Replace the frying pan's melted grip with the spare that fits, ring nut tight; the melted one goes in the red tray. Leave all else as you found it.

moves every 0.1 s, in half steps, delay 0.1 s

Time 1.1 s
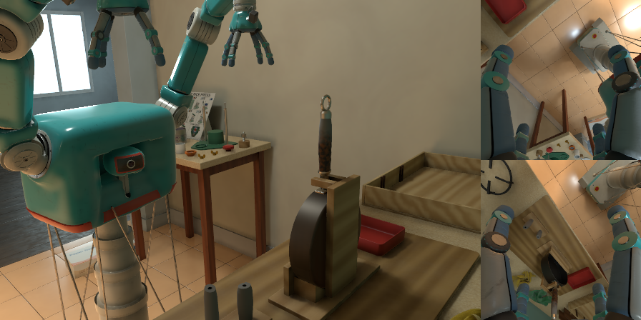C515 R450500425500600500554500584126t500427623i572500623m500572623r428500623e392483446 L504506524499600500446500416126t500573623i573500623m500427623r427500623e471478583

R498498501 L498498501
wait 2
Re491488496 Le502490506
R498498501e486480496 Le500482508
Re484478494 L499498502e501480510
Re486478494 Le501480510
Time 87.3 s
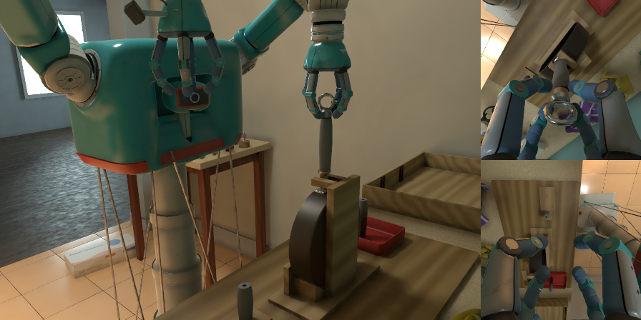C515 R478511407500600500497500600045t500471623i529500623m500529623r471500623e408446399 L540529439500600500577500564028t500520623i521500623m500479623r479500623e542462510

L499498502500508500500t500495500i495500500m500505500r505500500
L500496500500508500500t500498500i497500500m500503500r503500500
L498498501500512500500t500494497i491500496m500509496r509500496
L498498501500528500500t500490494i486500492m500514492r514500492
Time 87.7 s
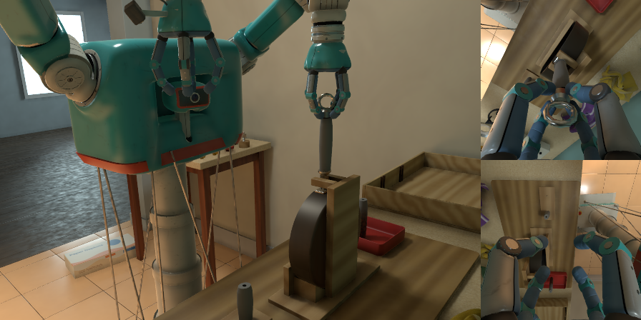C515 R478511407500600500497500600045t500471623i529500623m500529623r471500623e408446399 L540529439500600500580500560020t500517624i517500623m500483623r483500623e543462510

L498498501500546500500t500492496i490500495m500510495r510500495
L498496501499570498500t500491495i488500494m500512494r512500494
L499496502499592498500t500488494i484500492m500516492r516500492
L499496502500602500500i483500491m500517491r517500491
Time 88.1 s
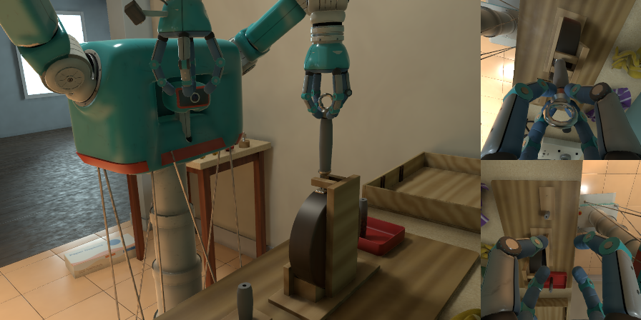C515 R478511407500600500497500600045t500471623i529500623m500529623r471500623e408446399 L540529439500600500598499521017t500515622i516500622m500485622r485500622e544464510

L499494502500602500500t500487493i482500490m500518490r517500490
L498496501500602500500e510514499
L498496501500604500500r518500490
L499494502500604500500
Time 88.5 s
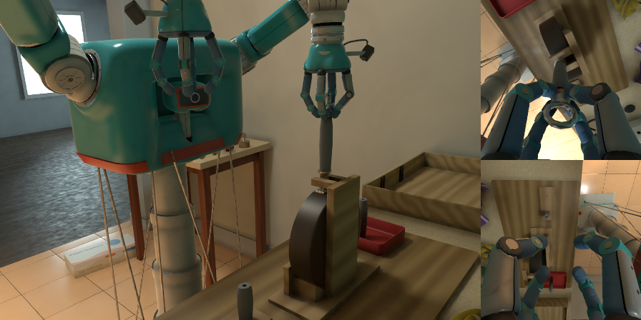C515 R478511407500600500497500600045t500471623i529500623m500529623r471500623e408446399 L540529439500600500584500446016t500515622i515500622m500485622r486500622e548468510

L499494502500602500500
L499496502499602498500
L498494501499602498500t500486492i481500489m500519489r519500489
L499494502502604499500
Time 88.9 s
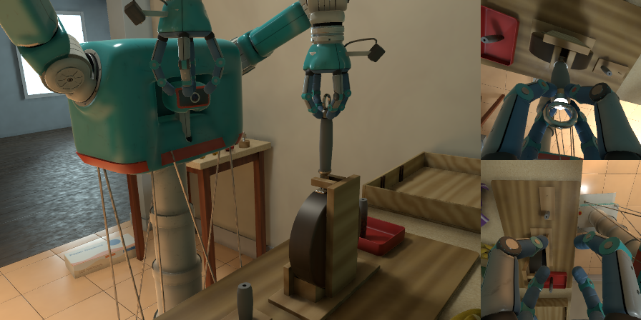C515 R478511407500600500497500600045t500471623i529500623m500529623r471500623e408446399 L540529439500600500522500402016t500515622i515500622m500485622r486500622e550472510

L499496502500604500500
L499494502500602500500m500520488
L499494502500602500500i480501488r520501488e504508499
L498496501500604500500
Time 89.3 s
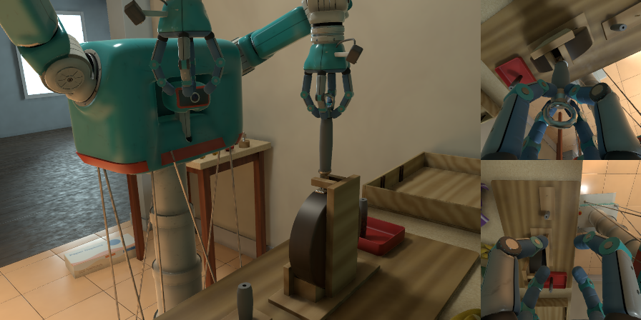C515 R478511407500600500497500600045t500471623i529500623m500529623r471500623e408446399 L540529439500600500447500415016t500514622i515500622m500485622r486500622e552476510

L498494501499604498500t500485491i479501487m500521487r521501487
L499494502499602498500i479501487r521501487
L499494502500602500500i479501487r521501487
L498494501500604500500i479501487r521501487
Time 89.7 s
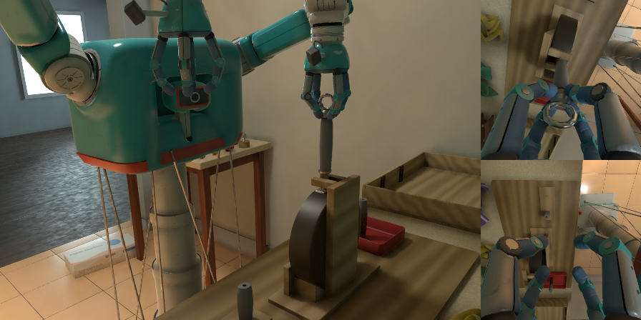C515 R478511407500600500497500600045t500471623i529500623m500529623r471500623e408446399 L540529439500600500403500477015t500514622i515500622m500485622r486500622e553478510

L496494501500604500500
L496494501500602500500t500484491i478501487m500522486r522501487
L498494501499602498500
L496494501499604498500
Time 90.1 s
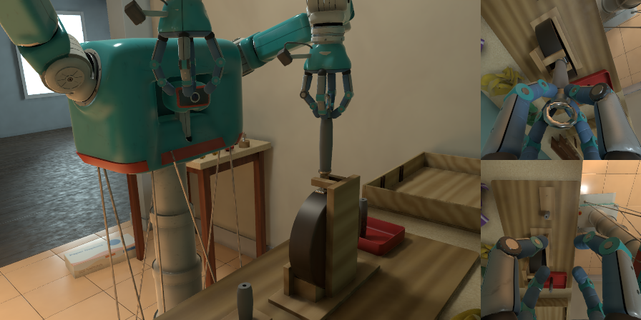C515 R478511407500600500497500600045t500471623i529500623m500529623r471500623e408446399 L540529439500600500415500552015t500514622i515500622m500485622r486500622e554481509

L497494503502604499500
L499494502502604499500
L498494501500598500500t500485491i479501487m500521487r521501487
L497494503500564500500
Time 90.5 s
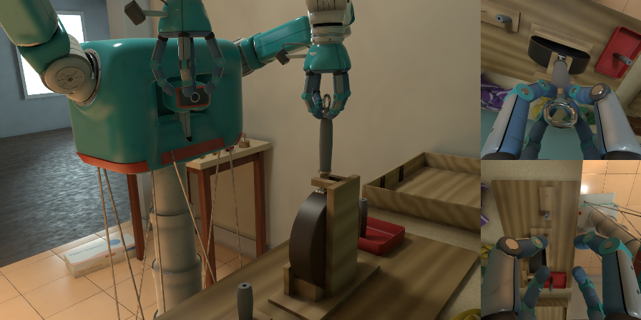C515 R478511407500600500497500600045t500471623i529500623m500529623r471500623e408446399 L540529439500600500477500597015t500514622i515500622m500485622r486500622e554484509

L497494503500524500500t500485492i480501488r520501488
hold
hold
L499496502500496500500t500492496i488501494m500512494r512501494
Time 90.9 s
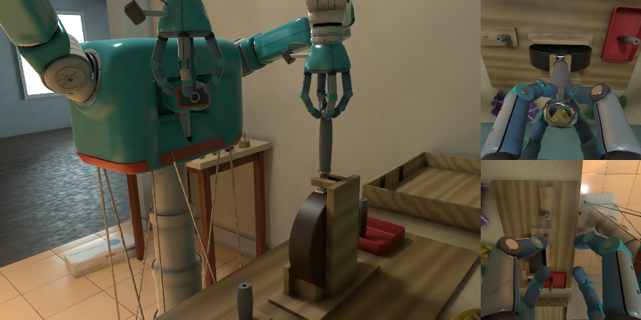C515 R478511407500600500497500600045t500471623i529500623m500529623r471500623e408446399 L540529439500600500496500600015t500514622i515500622m500485622r486500622e554484509

L499496502500492500500t500499500i499500500m500501500r501500500
L499496502500480500500t500501500i501500500m500499500r499500500e499490502
L498496501500464500500t500503500i502500500m500498500r498500500
L498498501500436500500t500504499i503500499m500497499r497500499
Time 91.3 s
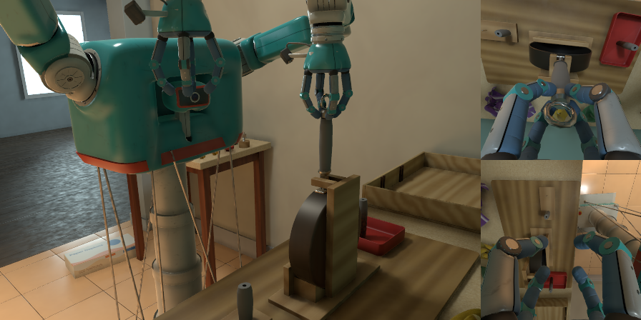C515 R478511407500600500497500600045t500471623i529500623m500529623r471500623e408446399 L540529439500600500484500599019t500516623i516500623m500483623r484500623e554483509

L499498502500410500500t500506500i506500500m500494500r493500500
L499498502500398500500t500506500
L498498501499394498500i505500501m500495501
L498498501499394498500i503500501r497500501
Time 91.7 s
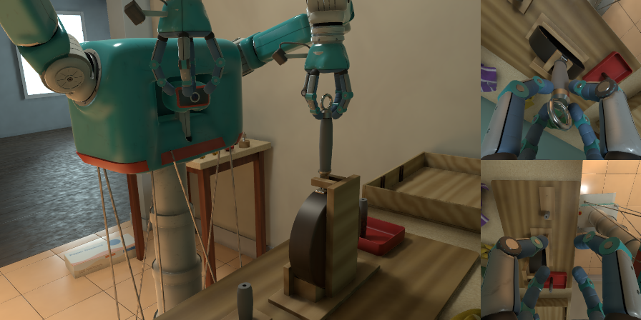C515 R478511407500600500497500600045t500471623i529500623m500529623r471500623e408446399 L540529439500600500426500567030t500522623i521500622m500478623r478500623e554482509

L498496501498396501500t500501501
L499496502498394501500m500499500
L499498502500394500500i501500500m500499500
L499498502500394500500
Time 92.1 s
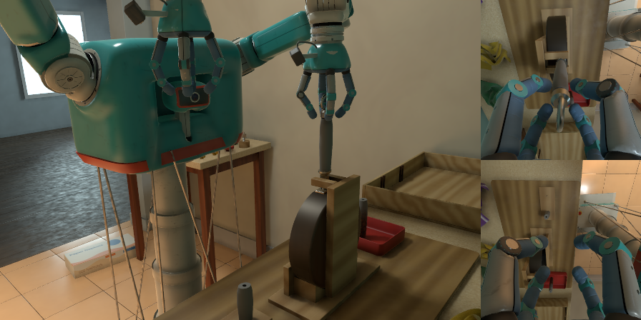C515 R478511407500600500497500600045t500471623i529500623m500529623r471500623e408446399 L540529439500600500400500493034t500524623i523500623m500477623r476500623e553479509

L498498501498394501500e495482504
L498496501498396501500
L499496502500396500500
L501496502500394500500
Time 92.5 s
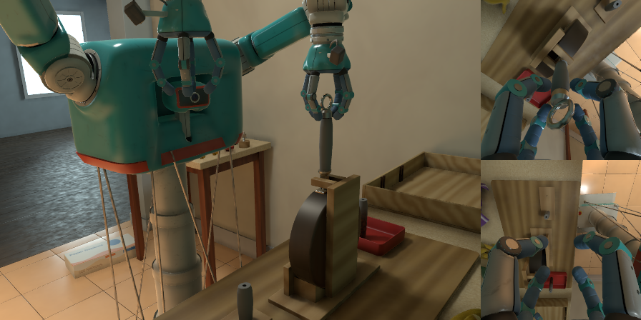C515 R478511407500600500497500600045t500471623i529500623m500529623r471500623e408446399 L539529439500600500435500424034t500524624i524500623m500476623r476500623e552476510

L500496500500394500500
L498496501498394501500
L498498501498394501500
L499498502500394500500
